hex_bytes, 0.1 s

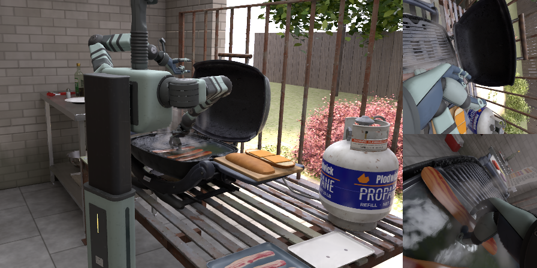R -120 540 1856, 0 100 0, -59 0 80, 18, tips 13 18 90, 14 61 91, 5 37 55, -9 34 49. L -61 114 1862, 100 -1 6, 3 -77 -64, 39, tips 12 -4 104, 13 -74 105, 6 -37 62, -8 -34 55. Base. Camera 772, 1 24 97, 100 -2 0

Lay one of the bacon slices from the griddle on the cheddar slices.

807801789800800800F44800800800800800800800800800800800800800800800800800800835800800800800800800800800800800800800800800800
